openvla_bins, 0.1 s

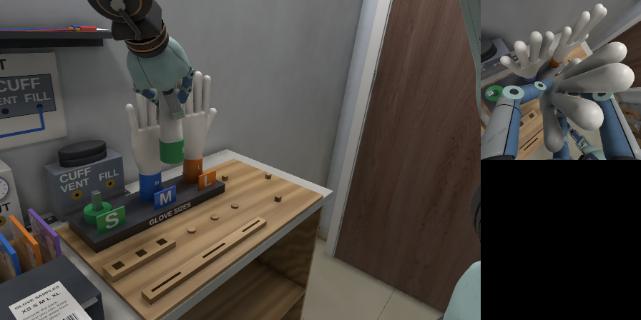R -120 -104 603, 6 42 90, 99 11 -12, 21, tips 0 -24 147, 13 9 144, -13 9 144. Camera 424, 7 -91 -40

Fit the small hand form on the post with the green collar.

113 128 120 128 142 132 10 128 128 128 128 128 128 128 128 128
